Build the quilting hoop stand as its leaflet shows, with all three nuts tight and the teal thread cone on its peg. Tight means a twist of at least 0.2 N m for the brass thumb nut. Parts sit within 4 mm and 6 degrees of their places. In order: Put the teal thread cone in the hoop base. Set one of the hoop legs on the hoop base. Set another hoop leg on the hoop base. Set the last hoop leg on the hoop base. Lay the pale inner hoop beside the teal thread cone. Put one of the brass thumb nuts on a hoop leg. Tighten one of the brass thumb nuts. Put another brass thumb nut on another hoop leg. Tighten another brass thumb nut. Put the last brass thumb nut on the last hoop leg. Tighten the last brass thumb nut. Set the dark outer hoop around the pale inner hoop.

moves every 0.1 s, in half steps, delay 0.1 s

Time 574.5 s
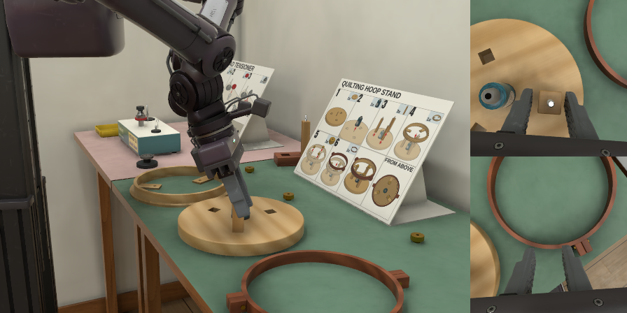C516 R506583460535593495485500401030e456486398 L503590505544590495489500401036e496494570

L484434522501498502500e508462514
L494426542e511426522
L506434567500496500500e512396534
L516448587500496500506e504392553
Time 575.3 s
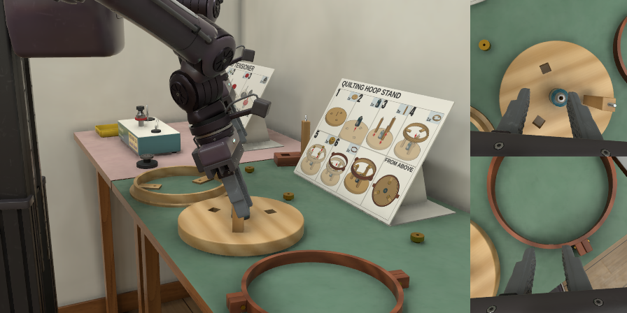C516 R506583460535593495485500401030e456486398 L509569538543590497495500400042e496466597

L533490601501496502500e465480605
L533492601501496502500
L533494601500496500500
L533498601500496500500
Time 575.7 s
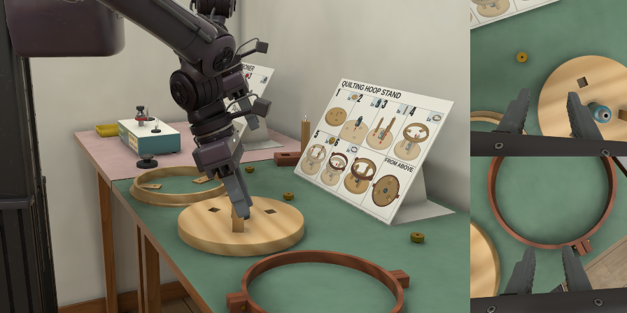C516 R506583460535593495485500401030e455486398 L517568560542591499498500400042e486463621

L535500600500496500500e433518596
L537500600501496502500e429528589
L535502600501496502500e427534576
L535502600500496500500
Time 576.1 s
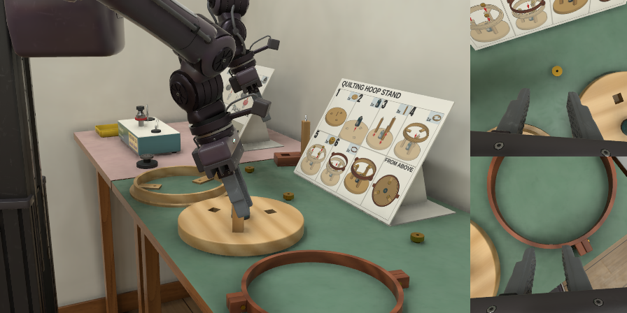C516 R506583460535593495485500401030e455486398 L524568580541591500500500400042e470468640

L535504600500496500500e439526548
L538506599500496500500e446526537
L536508598500496500500
L536506598500496500500
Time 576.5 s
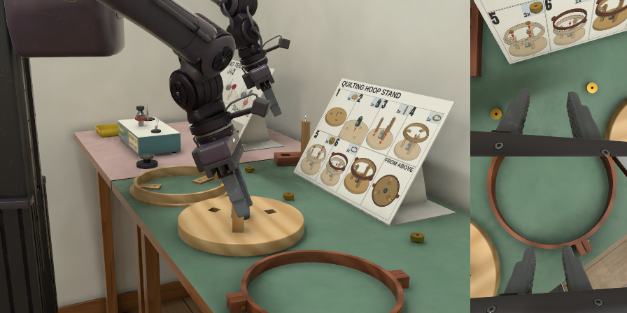C516 R506583460535593495485500401030e455486398 L533570605540592501504500400042e457473649

L536506598500496500500
L538510597500496500500
L538512597501496502500
L537512595501496502500
